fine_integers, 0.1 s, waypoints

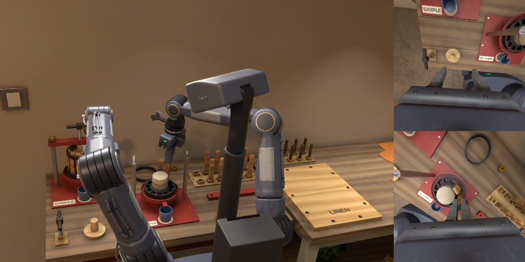R 454 29 183, 8 8 -99, 70 -71 0, 7. L 331 285 212, 0 0 -100, -1 -100 0, 62. Base. Camera -809 387 988, 83 -30 -46, -31 -95 7
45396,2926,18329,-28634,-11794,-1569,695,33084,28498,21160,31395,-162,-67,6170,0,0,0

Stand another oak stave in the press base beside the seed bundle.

45416,2924,18200,-28656,-11667,-1584,0,33121,28497,21163,31412,-160,-54,6170,47,-5,6
